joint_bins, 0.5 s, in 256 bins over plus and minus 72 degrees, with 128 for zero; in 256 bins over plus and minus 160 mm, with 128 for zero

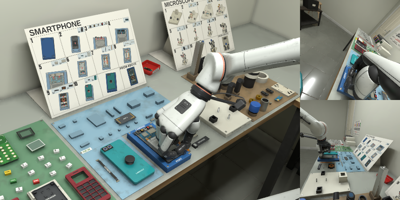R joints -32 2 122 29 63 -117, 351 345 22, 0 0 -100, -26 96 0, 0, tips 24 55 155, 26 78 156, 9 62 96, -14 58 86, -30 57 78. Torso joints 292. Base. Camera -299 764 740, 74 -36 -57, -36 -93 11

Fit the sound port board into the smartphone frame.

127 127 129 129 126 130 0 128 128 128 128 128 128 128 128 128 128 128 128 128 128 128 128 128 128 128
